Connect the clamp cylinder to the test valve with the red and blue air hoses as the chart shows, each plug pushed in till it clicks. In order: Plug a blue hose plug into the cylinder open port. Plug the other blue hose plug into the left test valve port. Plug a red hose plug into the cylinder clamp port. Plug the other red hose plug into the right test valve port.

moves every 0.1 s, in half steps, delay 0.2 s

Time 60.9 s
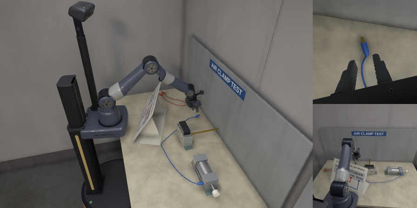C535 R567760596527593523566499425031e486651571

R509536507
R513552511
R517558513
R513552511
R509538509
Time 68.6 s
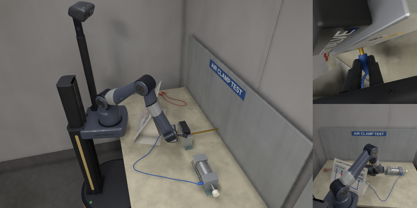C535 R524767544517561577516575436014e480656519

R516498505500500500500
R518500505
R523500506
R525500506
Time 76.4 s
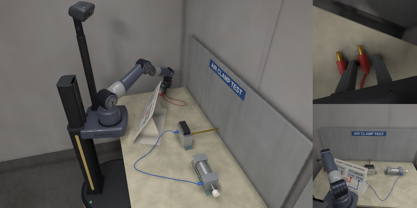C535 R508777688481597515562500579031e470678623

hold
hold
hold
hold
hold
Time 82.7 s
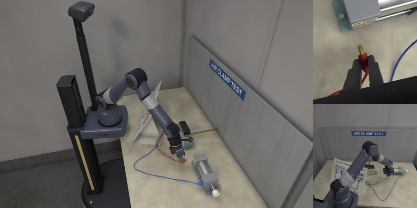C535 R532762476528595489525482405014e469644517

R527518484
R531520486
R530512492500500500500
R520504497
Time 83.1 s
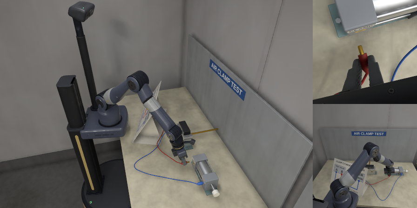C535 R537766473527596490525483405014e472649515

R512502499
R506498502
R500498502
hold
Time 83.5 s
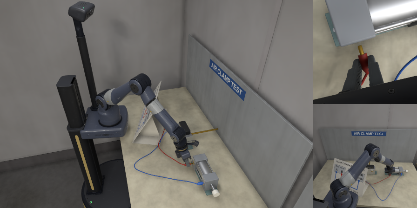C535 R540767473527596490525483405014e474651514

hold
R500498500
R504500500
R506500502
R508500503
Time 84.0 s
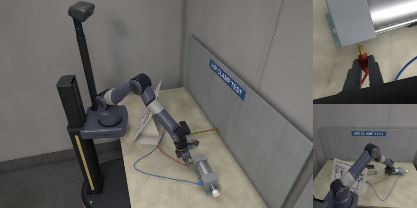C535 R541767473527596490525483405014e474652514

R512498505
R514498505
R518500505
R522500504
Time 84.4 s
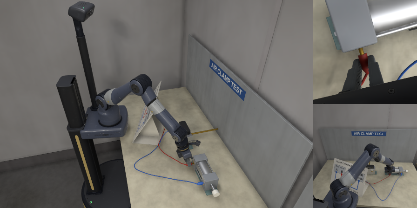C535 R542767474527596490525483405014e475653515

R520500505
R525500506
hold
R516500503
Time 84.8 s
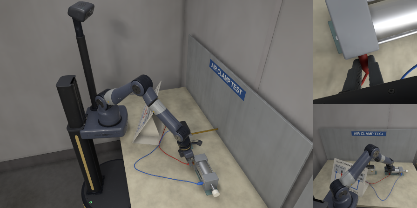C535 R545767475526596490525484404014e477654515

R510500501
R504500500
R500500500
R496500498
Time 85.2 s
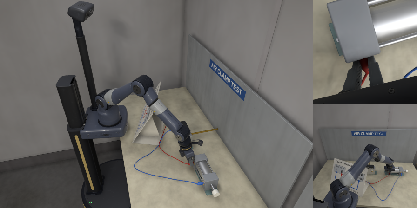C535 R545767475526596490525483405014e477654515

hold
R496498500
hold
hold
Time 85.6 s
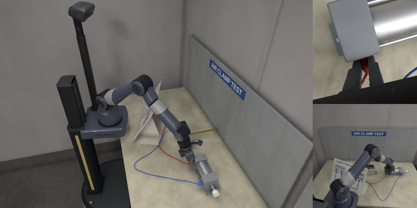C535 R545767475528596490525483405014e476653515

R496498500500500502517
hold
hold
hold
hold
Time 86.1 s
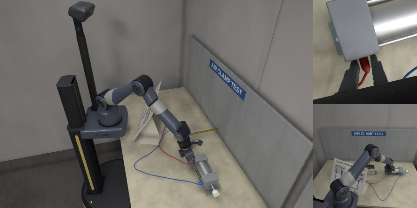C535 R545767474527596490525483405031e476654515

hold
R491476509
R481454519500498500500
R473448548500492502500
R465454575500484506500
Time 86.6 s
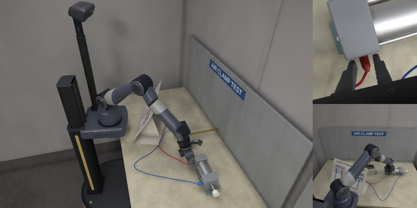C535 R543762476527596490525483405031e474649517

R463466595499474510500
R463480603499464512500
R462490609499454512500
R460492609499448512500
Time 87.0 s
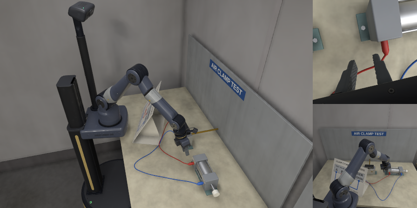C535 R535754495522597494544485411031e469638528

R460492609499446510500
R461492605501446508500
R459492605503448508500
R462490609505448508500
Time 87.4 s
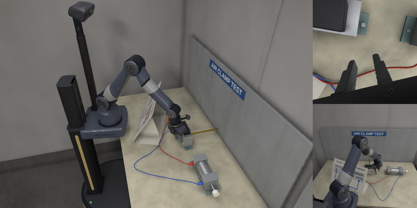C535 R526753519516599500576488436031e465631538

R466490613509446509500
R474494612515444509500
R484496609521442509500
R493498607523442508500
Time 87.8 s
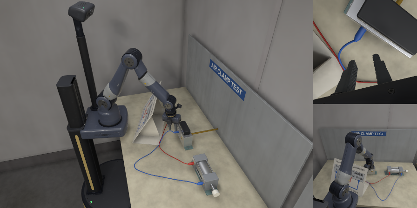C535 R519751543507599510596496472031e462627548

R499502606528446506500
R501508606532450506500
R503520600526458502500
R505530594520468497500
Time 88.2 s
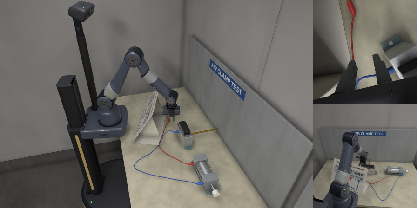C535 R518752567493595529599503513031e467631553

R499534572514482497500
R495534544
R495522520
hold
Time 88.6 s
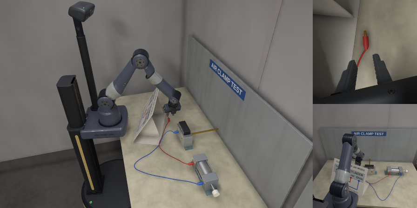C535 R518759583489592537596500529031e474636559

hold
hold
hold
hold
R500500498
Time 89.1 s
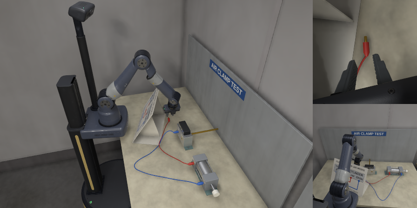C535 R517760584489592537596500528031e475637560

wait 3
R498516506
R497536514
R495550520
R496554522
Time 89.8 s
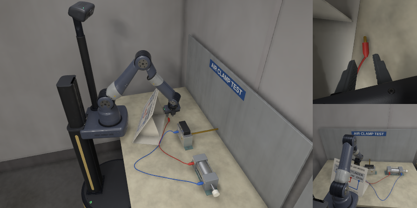C535 R517766586489592537596500528031e477639561

R495548520
R495536514
R497522508
R498514504
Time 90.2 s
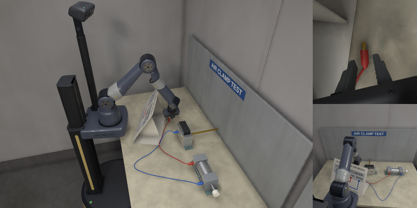C535 R516775589489592537596500528031e483646564

R498506502
hold
hold
hold
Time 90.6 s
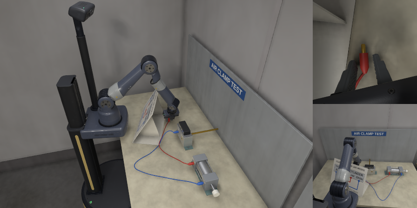C535 R516777590489592537596500528031e484647565

R498498498502500500469
hold
hold
hold
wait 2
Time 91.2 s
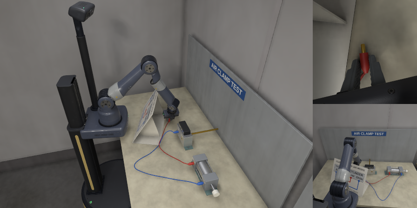C535 R516777590489592538596500528015e484647564

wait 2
R498484500
R498468496
R497450480500502502500
R495440460502506504500
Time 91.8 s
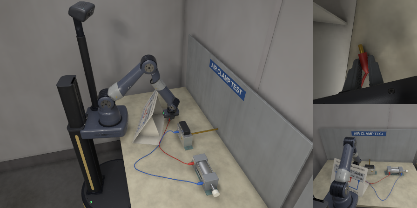C535 R516772589489592538596500528014e482645564

R495442434500520500500
R498450410494536498500
R499462398490548497500
R499472396488554497500
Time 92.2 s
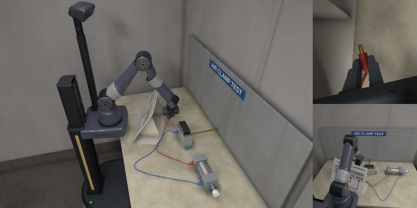C535 R516761576495592538599500513014e473636555

R500476392488556501500
R503478394492556503500
R503484402498558504500
R500490414507558508500
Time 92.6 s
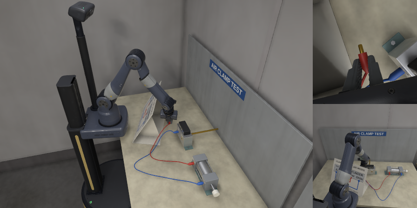C535 R517755550511595530594499466014e465630545

R497498430515558509500
R494502448521556511500
R493506462525552514500
R492508472531548514500
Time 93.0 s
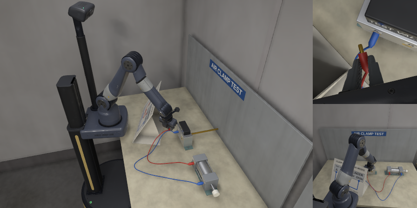C535 R516755537517593534573511433014e463630536

R490508477535548516500
R490510477537544515500
R494516472535542516500
R500520470531540516500
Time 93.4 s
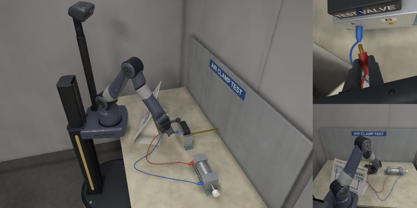C535 R515757531521584550543537418014e464635525

R517522479521526513500
R530522492510512505500
R522514500502504502500
R506504502
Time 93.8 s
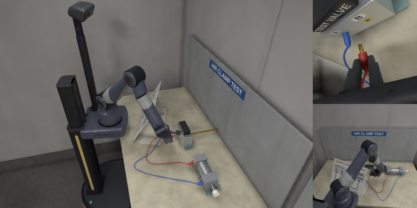C535 R518762527525577558522554419014e468643517

hold
hold
R512508495
R525518490500500502500
R526518494
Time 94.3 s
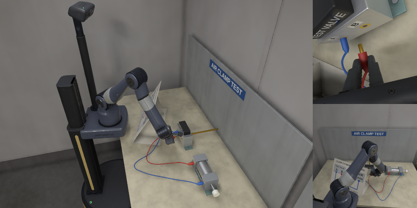C535 R520763526525577558521554418014e470645517

R522510498
R516504501
R510500503
hold
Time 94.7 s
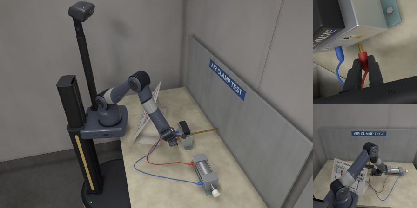C535 R525766525525578558521554419014e473649517

hold
R498500500
hold
hold
hold
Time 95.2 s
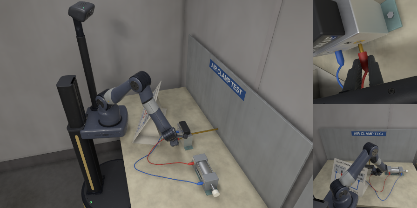C535 R526767526525578558521554419014e474649517

R500498500
R502498502
R506500504
R510500503
R512498503
R514498503
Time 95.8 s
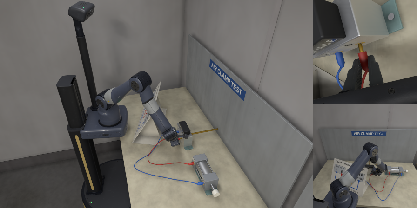C535 R528767526525578558521554419014e474650517

R518498505
R520498505
R520498505
R525498506
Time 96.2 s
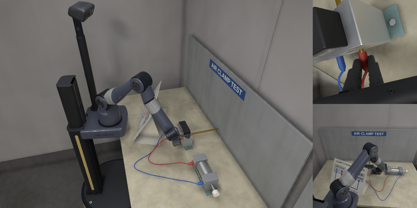C535 R530767527523578558521554419014e476651518

hold
R514498503502502496500
R510498501
R504498500
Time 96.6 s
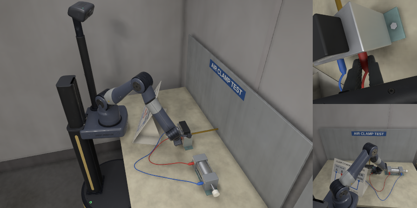C535 R531767527523578559521555419014e476651518

R498498500
R496498498
R494498498
hold
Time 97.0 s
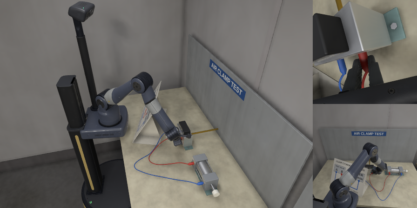C535 R531767527525577559521555419014e476651518

hold
R496498500500500500517
hold
hold
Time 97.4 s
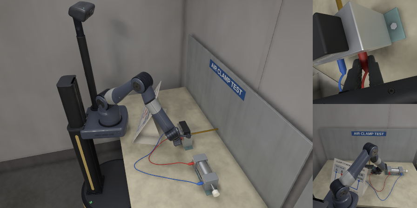C535 R531767527525577559521555419016e476651518

hold
hold
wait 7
R491480489
R484460473
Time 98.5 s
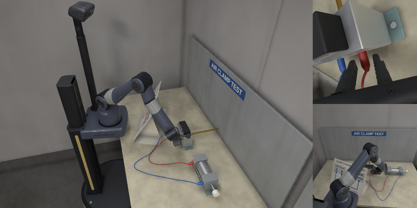C535 R531767527525577559521555419031e476651518

R479440461
R479426453
R477418452
R477420454
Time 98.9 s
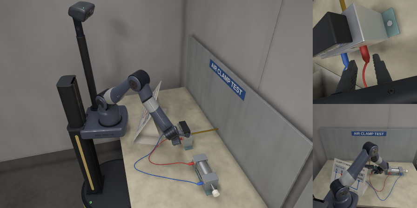C535 R528757520525577558521555419031e468644517

R481434463
R486446471
R493470484
hold
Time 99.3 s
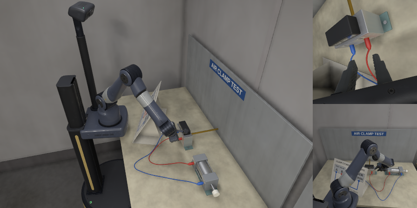C535 R523741511525577558521555419031e460637517

hold
R498500502
hold
hold
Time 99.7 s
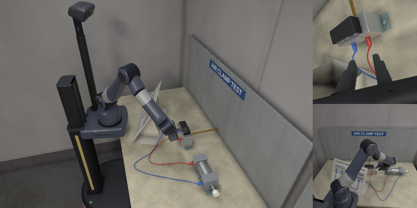C535 R523738509525577559521555419031e460637517

hold
hold
hold
hold
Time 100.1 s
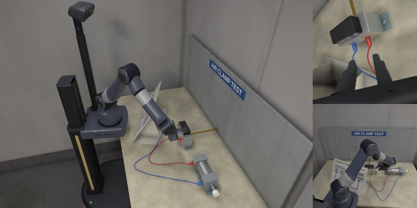C535 R523738510525577559521555419031e460637517

hold
hold
